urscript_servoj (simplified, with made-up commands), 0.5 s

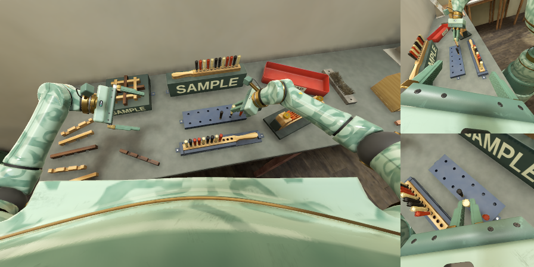R joints 39 40 -59 85 -123 56 -51, 491 -160 114, 28 52 -81, 90 -42 4, 14. L joints 9 40 -9 100 130 -94 109, 390 207 241, 7 -89 -44, -92 11 -38, 110. Torso joints 511. Camera 85 -1 678, 45 -1 -90, -1 -100 0
right: servoj([0.6812, 0.6946, -1.0306, 1.4888, -2.1495, 0.9742, -0.8961])
right: rq_move(222)
left: servoj([0.1601, 0.7059, -0.1548, 1.7429, 2.2740, -1.6339, 1.9099])
left: rq_move(0)
set_torso([0.511])

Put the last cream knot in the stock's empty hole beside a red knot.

right: servoj([0.6048, 0.7853, -1.1172, 1.7541, -2.1394, 1.0070, -1.0286])
right: rq_move(227)
left: servoj([0.1611, 0.7067, -0.1550, 1.7440, 2.2735, -1.6334, 1.9116])
